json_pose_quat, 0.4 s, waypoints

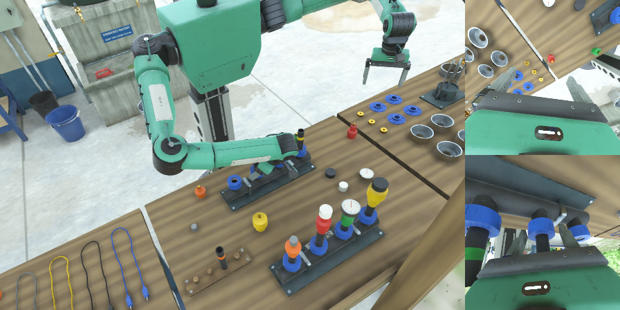R 432 -54 101, -46 -29 -84, 52 -85 0, 68. L 491 455 320, 0 0 -100, -73 -69 0, 108. Base. Camera 1093 -414 983, -64 26 -72, 48 87 -11
{"right": {"position": [0.432, -0.054, 0.101], "rotation": [0.078, 0.922, 0.261, -0.274], "gripper": 0.068}, "left": {"position": [0.491, 0.455, 0.320], "rotation": [0.000, -0.918, 0.396, -0.001], "gripper": 0.108}, "base": [0.000, 0.000, 0.000]}

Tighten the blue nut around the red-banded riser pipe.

{"right": {"position": [0.432, -0.054, 0.096], "rotation": [0.077, 0.923, 0.261, -0.270], "gripper": 0.062}, "left": {"position": [0.491, 0.455, 0.319]}}
